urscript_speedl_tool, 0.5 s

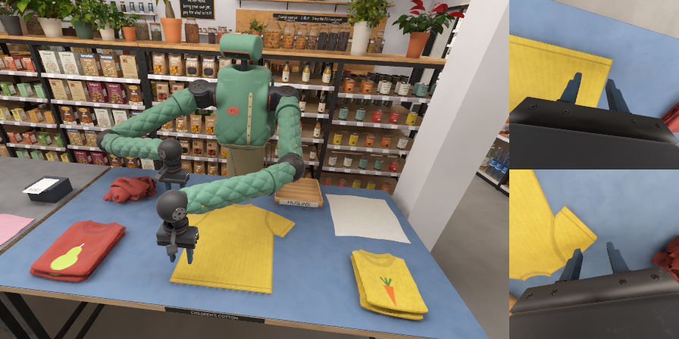R -300 603 830, 0 100 1, -100 0 9, 45. L -200 624 522, 0 100 0, -100 0 9, 45. Base. Camera 711, 2 49 87, 100 -5 0

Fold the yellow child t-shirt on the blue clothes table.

speedl(in_tool([0.036, -0.076, 0.123, 0.00, 0.01, 0.00]), a=5) # right
rq_move(158) # right
speedl(in_tool([0.020, 0.030, 0.091, -0.01, 0.01, 0.00]), a=5) # left
rq_move(158) # left
set_base([0.000, 0.000, 0.000])
